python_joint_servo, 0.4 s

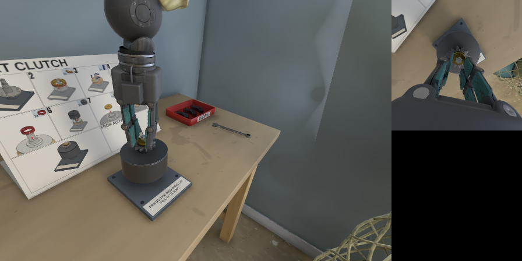R joints 131 22 19 88 -38 -52 -56, 838 -282 151, 0 -1 -100, -98 20 0, 25. Torso joints 668. Camera 804 76 375, -20 -84 -50, -98 18 10
arm.servo_j([2.279, 0.384, 0.335, 1.537, -0.666, -0.911, -0.981])
arm.gripper.move(0.025)
torso.move(0.668)

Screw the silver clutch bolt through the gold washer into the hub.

arm.servo_j([2.238, 0.517, 0.497, 1.571, -0.878, -0.995, -1.748])
